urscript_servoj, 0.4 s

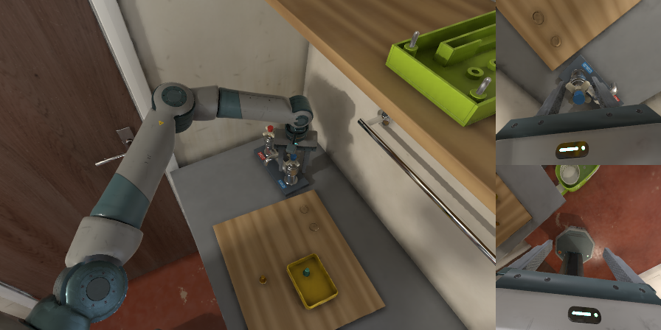R joints 109 14 -72 123 -62 98 -66, 362 3 328, 0 0 -100, 0 -100 0, 128. L joints 47 104 -67 77 104 -74 -103, 301 841 95, 0 0 -100, -97 -24 0, 66. Torso joints 684. Camera 431 201 956, -26 55 -79, 93 36 -5
servoj([1.9016, 0.2501, -1.2560, 2.1498, -1.0817, 1.7075, -1.1553]) # right
rq_move(0) # right
servoj([0.8133, 1.8232, -1.1616, 1.3490, 1.8213, -1.2877, -1.8021]) # left
rq_move(123) # left
set_torso([0.684])

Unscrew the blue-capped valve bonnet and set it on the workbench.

servoj([0.8114, 1.8221, -1.1613, 1.3454, 1.8235, -1.2901, -1.7872]) # left
rq_move(188) # left
